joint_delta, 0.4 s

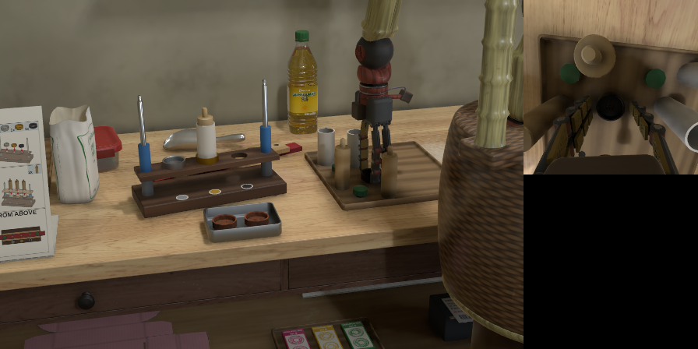R joints -3 29 46 90 0 16 -80, 517 26 37, -1 0 -100, 99 -12 -1, 68. Torso joints 329. Camera -885 1020 742, 82 -42 -39, -46 -89 -3

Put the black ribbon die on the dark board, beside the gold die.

R500501499499498502502474
